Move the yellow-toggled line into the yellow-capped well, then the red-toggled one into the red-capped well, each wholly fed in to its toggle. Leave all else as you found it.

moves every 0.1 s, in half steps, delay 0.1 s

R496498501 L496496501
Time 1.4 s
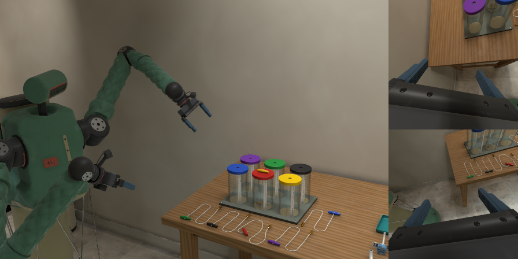C518 R424678632546558567583499444110e311734576 L502667782564576488436543437110e395595888

R498492500 L496492501
R498480500e502484502 L496480501e513484496
R498464498e502468502 L498464500e515466495
R496450499e502456502 L498448500e513454496
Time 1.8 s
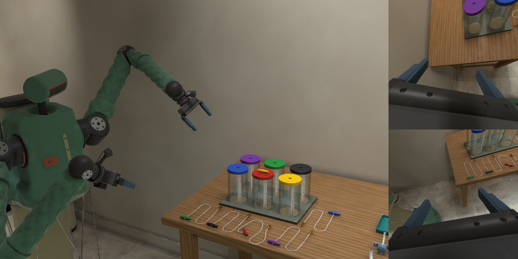C518 R424674632546558567583499444110e312730576 L502663782564576488436543437110e394592888

R496442501e508452499 L496442501e511456496
R496448501e506454501 L496446501e511458496
R498452500e504456501 L498450500e513458496
R498458500e502462502 L498458498e515458495
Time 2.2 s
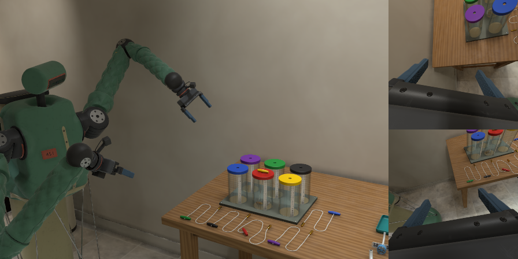C518 R424664632546558567583499444110e312720576 L502653782564576488436543437110e394582888

R498458500e502462502 L496458499e515460495
R496456499e502460502 L496456501e514460497
R496456499e502462502 L496456501e516460497
R496464501e499466504 L496464501e520460496
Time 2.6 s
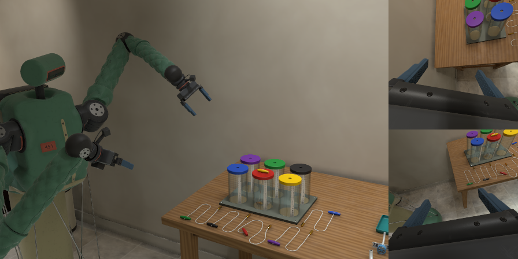C518 R424655632546558567583499444110e312711576 L502644782564576488436543437110e394574888

R498480500e497480505 L496478501e520472496
Le517490495
L498498498
hold
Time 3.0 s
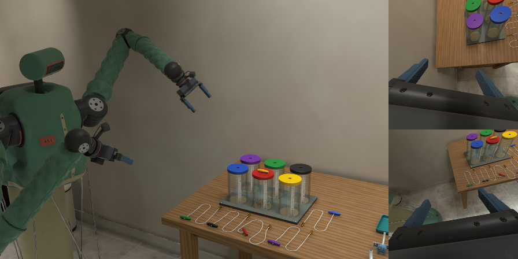C518 R424653632546558567583499444110e311709576 L502642782564576488436543437110e395570888

R496496501
R496496501500500500496 L496494501500500500495
R507498503500502498500 L501498492
R526502507502504498485 L510506476498498502482
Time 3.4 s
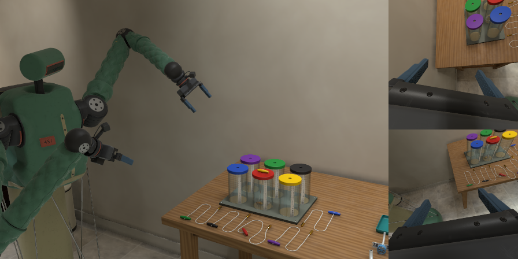C518 R425653632547558567583498444106e312709576 L502642781563576488436543437105e396570888

R555510512504508497500 L528516452495496505500
R582514517505512495488 L544524429493494507484
R600518522505514493500 L552530415494492509500e639522450
R604518524504514491500 L551532411492492510500e638528442
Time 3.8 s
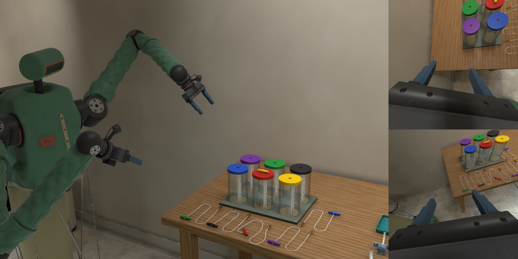C518 R441656636553555565578498438083e321711580 L511648768560579488436537432076e417573881

R598514523504514491487 L545528414492492510485e628536444
R589510522505514493500 L540524419491492508500e620540443
R583510521505514493500 L539520424493494507500e610544445
R579510518505514493487 L538520428493494507488e611574453
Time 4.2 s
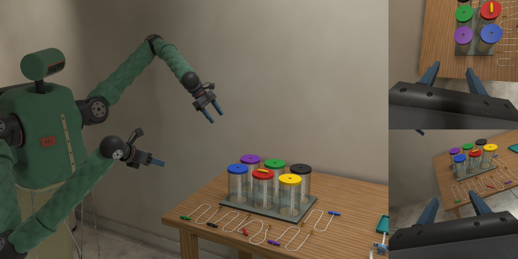C518 R462660640561550561572497431070e333713587 L521654750555583487438529427061e440580870

R572512517503512493500 L535520437493494507500e598572456
R570508516503510493500 L534520443493494505500e571524444
R568508514503510495491 L532516441495496505496e544454419
R572510515505512493500 L534518431493496505500e532406384
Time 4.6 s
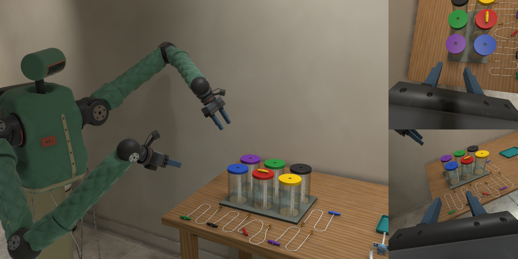C518 R478663644567546558567497426048e342714593 L530660737551585486440523423045e454584859

R580510516505514493500 L537520424493494507500e531402368
R589514518505514493497 L542524419493494507500e546442374
R600514522505514493500 L549528414491494508500e560484383
R606516525505516493500 L555532413490494510500
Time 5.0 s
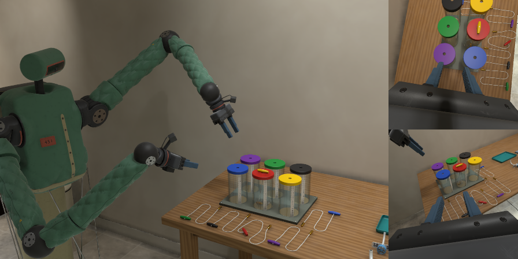C518 R497667648574541553559497420045e353715602 L539666720546587484443515419045e461570835

R613516528504518491500 L558532406490492510500
R617518527506518491500e574498572 L558530396490492510500
R618518525506518491500e575496578 L552528397492492510500
R618518525506518491500 L546526408492492510500
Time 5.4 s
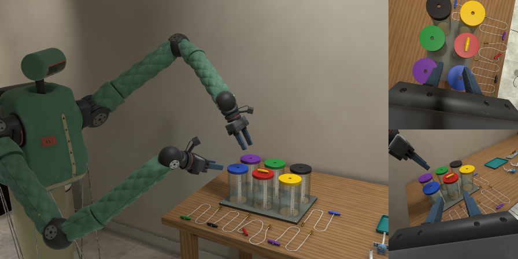C518 R522671654582535546549497413045e368714615 L553674700540590481447506415045e473573813

R621518527506520491500 L536518430493494505500
R621518527506520491500 L524510453494498503500
R611514527504518491500 L510500476496500501500
R600514524504516491500
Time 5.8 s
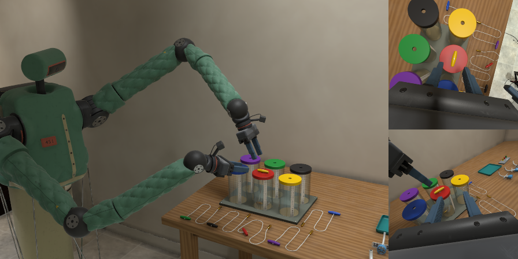C518 R548676659589528537538499408045e382709630 L559678689536591479450500413045e478576802

R574510515503514493500 L496494499
R548506509503510495500
R523500502
L496496499
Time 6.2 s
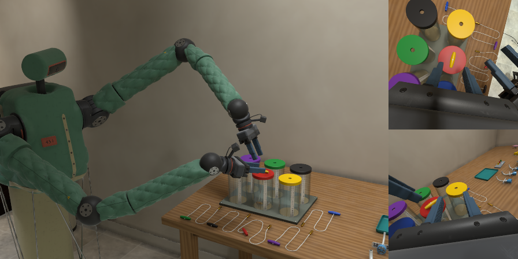C518 R560679661592524531532500405045e389705638 L559677689537591479450500414045e478576801

hold
hold
hold
hold
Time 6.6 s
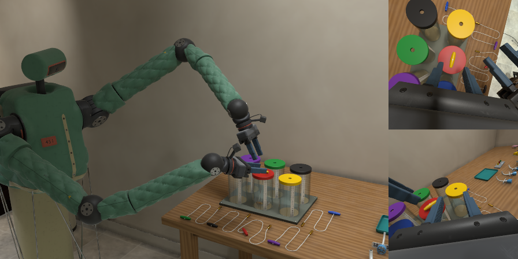C518 R560678662592524531532500405045e389705638 L559677689537591479450500413045e478576801

hold
R491492498 L494492499
hold
L494492499
R496494503
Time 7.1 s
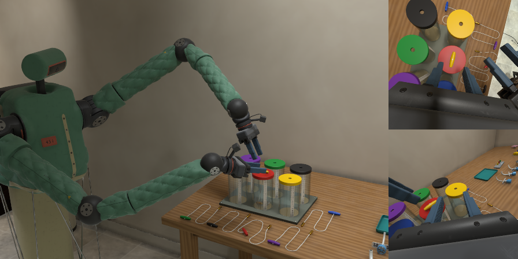C518 R560678661592524531532500405045e389705638 L558677689537591479450500414045e477575801

hold
hold
L500502500
L502510498
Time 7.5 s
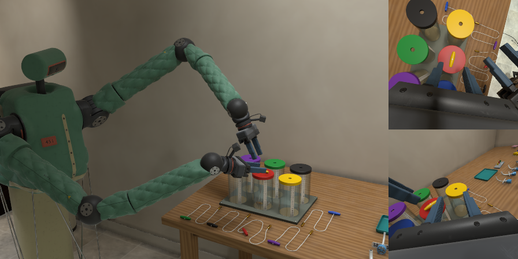C518 R560678661592524531532500405045e389705638 L559677689537591479450500414045e478576801

L508524497500502500500
L513536494500504500500
L515542493500504500500
R496496501 L515542491500504500500
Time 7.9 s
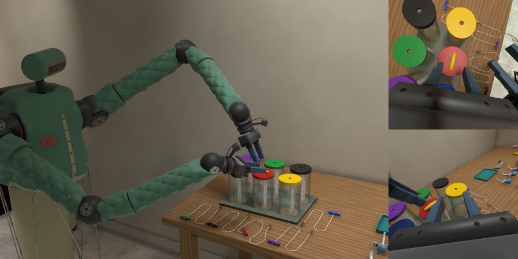C518 R560678661592524531532500405045e389705638 L561684688536591478448500414045e480579798

L513534492
L507526493
L503516495
L502508498
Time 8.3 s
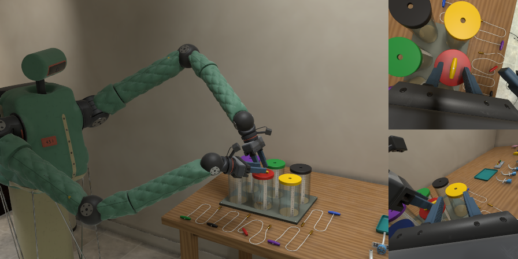C518 R560678661592524531532500405045e389705638 L564692686536591478447500415045e483583794

L500502498
hold
hold
L496496501500500498460
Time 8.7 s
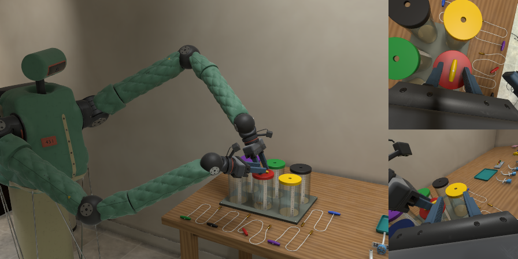C518 R560678661592524531532500405045e389705638 L565693686536591478447500415045e483583794

L496496501500500500460
L496496501500500500460
L498496500500500500460
L498496500500500500480
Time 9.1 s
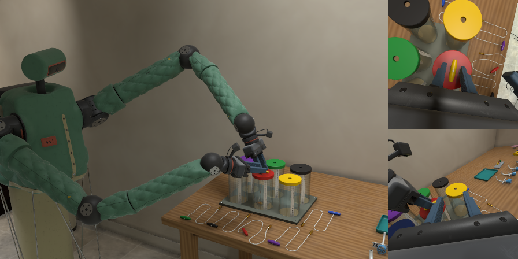C518 R560678661592524531532500405045e389705638 L565693686536591478447500415013e483583794

hold
hold
hold
L496480499500500498500
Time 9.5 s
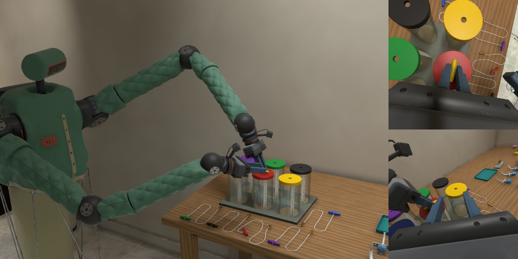C518 R560678661592524531532500405045e389705638 L565693686536591478447500415013e483583794

L496460499497502496500e504510501
L496432501497502494500e500502510
L496408503495502495500
L496386499495502493500
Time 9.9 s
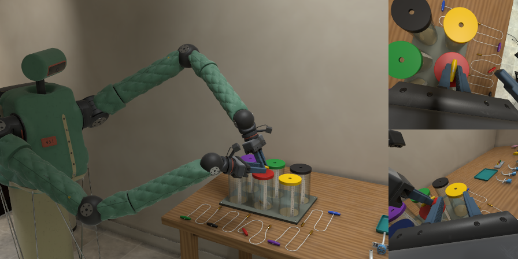C518 R560678661592524531532500405045e389705638 L565683686538589476446500416013e480580799

L496374499495502493500
L496366499496504491500
L496368501494504491500e487484517
L496368501494504491500e489488516
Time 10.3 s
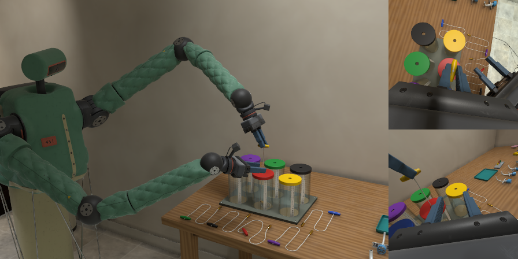C518 R560678661592524531532500405045e389705638 L565658686542586471444500417013e474572806

L496366501495502493500e490488512
L496368501495502493500
L496368499494504491500
L494370499494504491500
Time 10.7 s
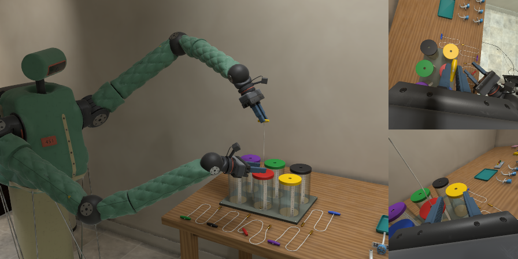C518 R560678662592524531532500405045e389705638 L565630686546582467442499418013e469567811

L494364499494504491500
L494366501494504491500e493488493
L496368503494502491500e494490489
L496366501494502491500e495490485
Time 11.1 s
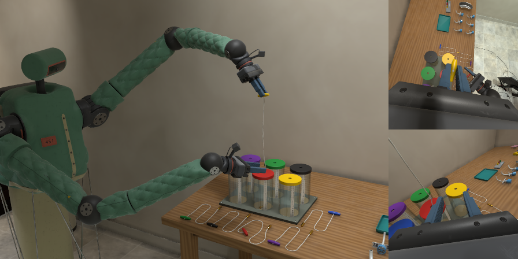C518 R560678661592524531532500405045e389705638 L564603686550578462440500420013e464561813

L494368499494504491500e494486479
L494378499495504493500
L494386501495502493500
L494414501
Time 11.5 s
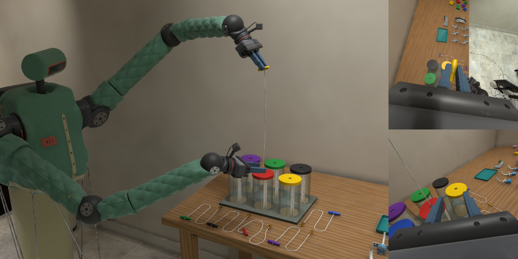C518 R560678661592524531532500405045e389705638 L564577686553573458438500422013e460556812

L496438501
L496454499
L496458501500500498500
L494460501
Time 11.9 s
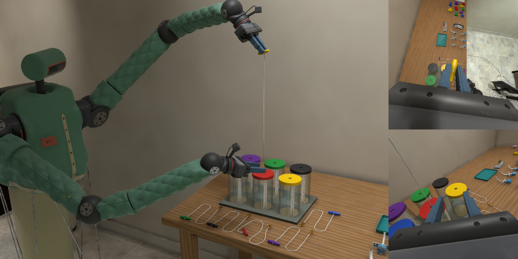C518 R560678661592524531532500405045e389705638 L564565686554572457438500421013e459553809

L494460501
L495462497
L499466496e518508466
L501472496
